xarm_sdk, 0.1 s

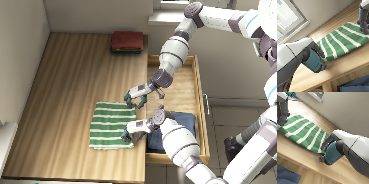R 680 -179 145, 14 0 -99, 99 -3 14, 26, tips 21 35 153, 30 81 154, 6 81 154. L 690 42 144, 14 -1 -99, -99 3 -14, 24, tips 21 -36 153, 30 -80 155, 6 -80 154. Base. Camera 682 1061 1618, -1 -67 -74, -100 1 1
right.set_servo_cartesian([680.2, -178.9, 145.5, 172.1, -0.1, 88.2])
right.set_gripper_position(187)
right.move_thumb(21.1, 34.7, 153.1)
right.move_index(29.7, 81.3, 154.3)
right.move_middle(5.7, 81.3, 154.2)
left.set_servo_cartesian([690.5, 41.7, 144.4, -171.8, -0.4, -91.5])
left.set_gripper_position(170)
left.move_thumb(21.2, -35.9, 153.2)
left.move_index(29.7, -80.4, 154.7)
left.move_middle(5.8, -79.9, 154.5)
base.move(0.0, 0.0, 0.0)

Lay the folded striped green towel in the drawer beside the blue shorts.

right.set_servo_cartesian([677.0, -179.5, 145.5, 172.1, 0.0, 88.2])
right.set_gripper_position(218)
right.move_thumb(21.2, 32.0, 153.1)
right.move_index(29.7, 83.8, 154.2)
right.move_middle(5.7, 83.8, 154.2)
left.set_servo_cartesian([686.9, 42.0, 145.4, -171.8, -0.4, -91.5])
left.set_gripper_position(192)
left.move_thumb(21.2, -34.9, 153.2)
left.move_index(29.7, -82.3, 154.7)
left.move_middle(5.8, -80.9, 154.5)
base.move(0.0, -0.1, 0.0)
